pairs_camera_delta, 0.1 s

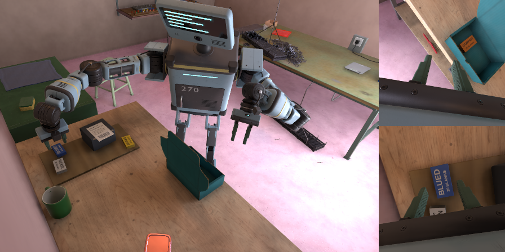R -584 77 1131, -23 61 76, 74 -39 54, 57. L 205 57 1066, -26 96 9, -96 -26 0, 40. Base. Camera 1772, 5 -78 -63

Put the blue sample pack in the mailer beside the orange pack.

R: position x=-4 y=+18 z=+19 rotation rx=+0.0 ry=+0.2 rz=+0.2 | L: position x=+0 y=+0 z=+0 | base forward=+0 left=+0 turn_left=+0.0
